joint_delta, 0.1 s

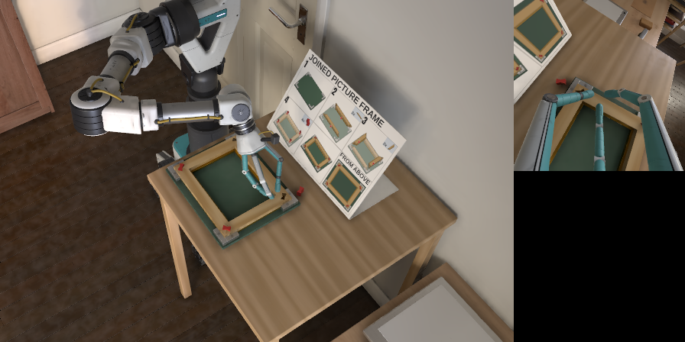R joints 114 46 -103 116 -108 70 -18, 595 -105 936, 53 8 -84, 6 -100 -5, 24, tips 0 -19 200, 16 9 200, -15 9 200. Torso joints 268. Base. Camera 1371 -647 2322, -50 32 -81, 53 85 1

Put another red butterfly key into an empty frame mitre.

R489385508363644515254501t500500500i500500500m501500500 B500500500
